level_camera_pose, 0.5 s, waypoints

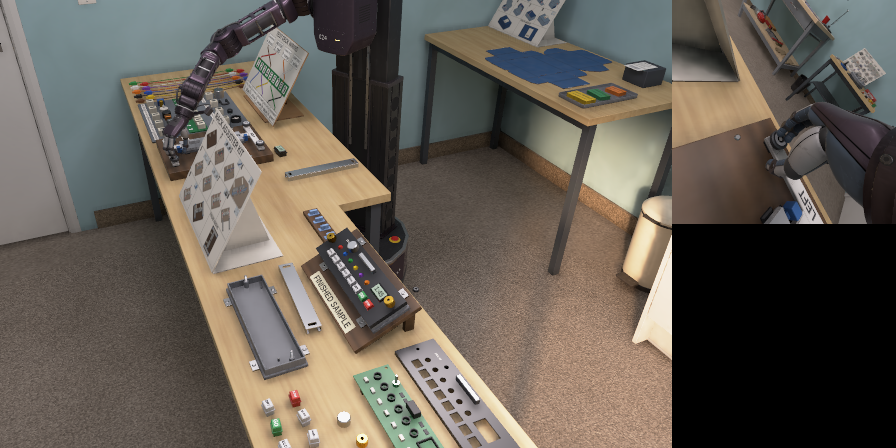R -514 876 1747, -1 100 -3, -61 -3 -79, 33, tips 13 16 105, 20 62 105, 5 62 105, -9 34 55, -18 33 50. Base. Camera 1707, 0 55 83, 100 0 0
R371719687499600497439497421033t500500500i500500500m500500500r500500500l500500500 B500500500

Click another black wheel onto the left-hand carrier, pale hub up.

R371719686499600497439497421035i500501500m501503501r500500499
